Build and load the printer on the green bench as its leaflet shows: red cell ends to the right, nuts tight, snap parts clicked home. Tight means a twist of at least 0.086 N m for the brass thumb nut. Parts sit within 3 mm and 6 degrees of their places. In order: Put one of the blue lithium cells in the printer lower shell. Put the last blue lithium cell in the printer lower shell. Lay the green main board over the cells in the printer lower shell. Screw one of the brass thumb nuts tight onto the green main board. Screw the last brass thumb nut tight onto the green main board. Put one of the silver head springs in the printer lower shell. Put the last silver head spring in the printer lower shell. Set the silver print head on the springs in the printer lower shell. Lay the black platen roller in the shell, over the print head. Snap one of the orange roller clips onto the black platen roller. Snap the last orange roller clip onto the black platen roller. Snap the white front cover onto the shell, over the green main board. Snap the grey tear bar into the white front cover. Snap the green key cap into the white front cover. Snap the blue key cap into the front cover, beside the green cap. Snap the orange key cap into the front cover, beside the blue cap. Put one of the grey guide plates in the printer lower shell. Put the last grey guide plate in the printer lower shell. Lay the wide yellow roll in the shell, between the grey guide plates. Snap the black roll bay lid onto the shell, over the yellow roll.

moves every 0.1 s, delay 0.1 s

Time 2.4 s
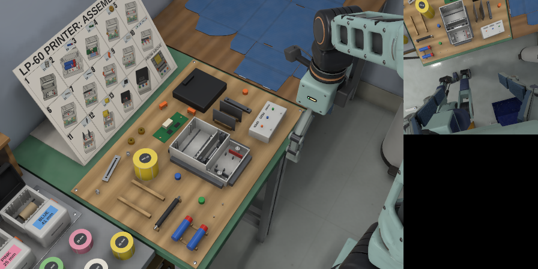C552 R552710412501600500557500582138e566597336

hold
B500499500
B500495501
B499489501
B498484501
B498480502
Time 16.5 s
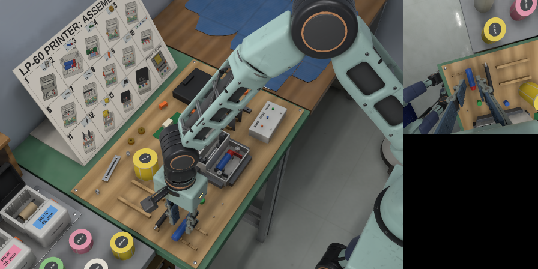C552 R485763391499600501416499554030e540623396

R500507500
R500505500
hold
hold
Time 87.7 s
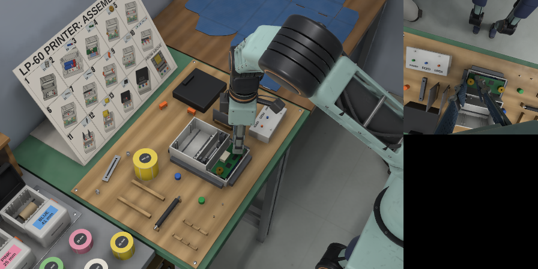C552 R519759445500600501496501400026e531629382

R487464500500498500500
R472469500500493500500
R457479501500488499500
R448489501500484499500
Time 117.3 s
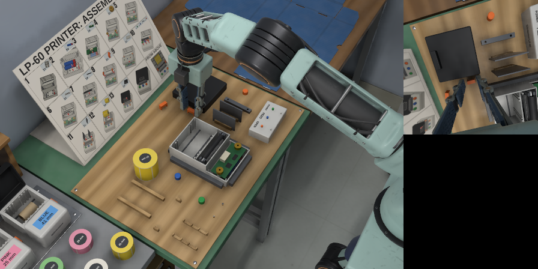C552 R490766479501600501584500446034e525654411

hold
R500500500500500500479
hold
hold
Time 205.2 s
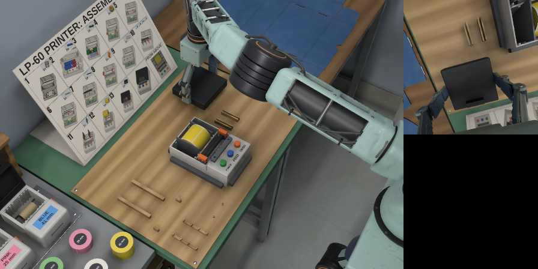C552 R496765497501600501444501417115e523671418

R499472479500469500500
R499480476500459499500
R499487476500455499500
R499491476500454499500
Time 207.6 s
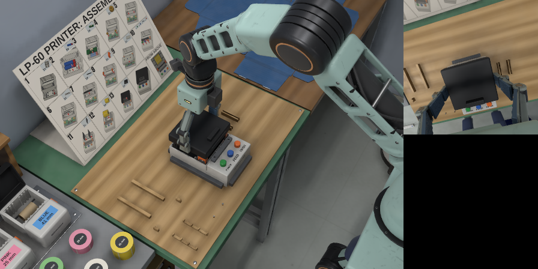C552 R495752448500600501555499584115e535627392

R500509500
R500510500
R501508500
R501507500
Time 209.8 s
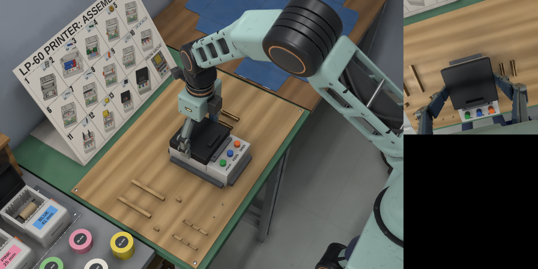C552 R496759448500600501555499584115e533630394

hold
hold
hold
hold
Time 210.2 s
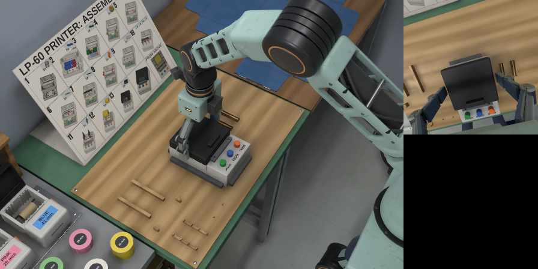C552 R496759448500600501555499584128e533630394

hold
R500492500
R500483500
R501472499
R502464498
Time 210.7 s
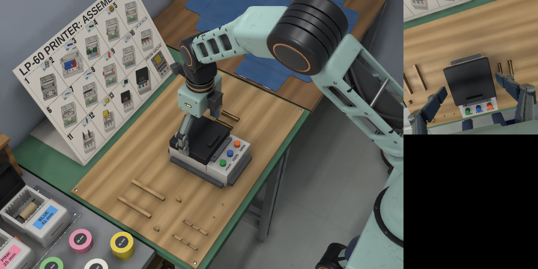C552 R496754448500600501555499584128e534628393

R505456497
R509453494e521477484
R518459488
R526467482
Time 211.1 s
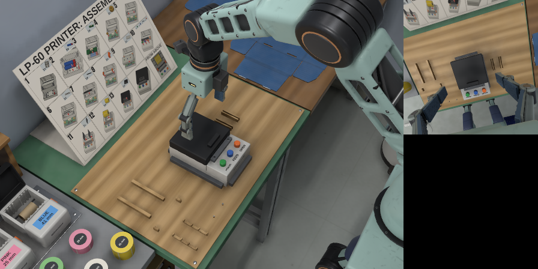C552 R499735446500600501555499584128e543618387

R534481477
R537494474
R531502479
R522504486
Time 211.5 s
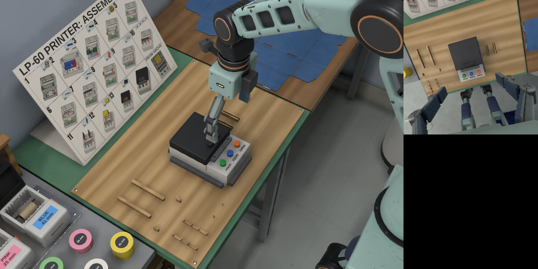C552 R514728436499600501555499583128e558607380

R510503493
hold
hold
hold
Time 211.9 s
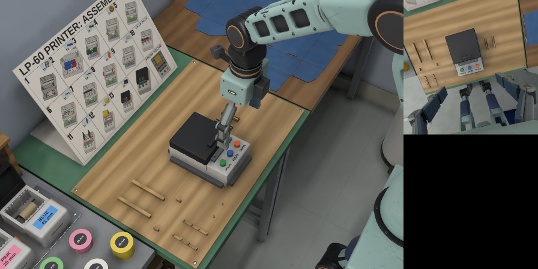C552 R518729433500600501555499583128e563605379

hold
hold
hold
hold
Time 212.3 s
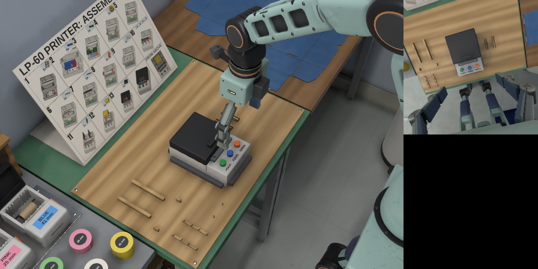C552 R518729433500600501555499583128e562605379

hold
hold
hold
hold
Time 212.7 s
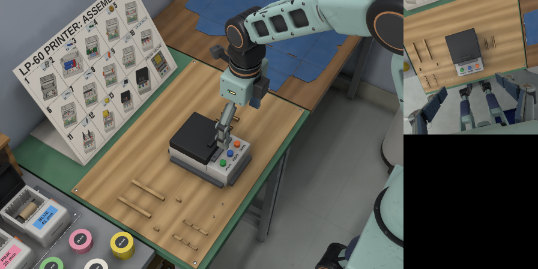C552 R518729433500600501555499583128e562605379

done
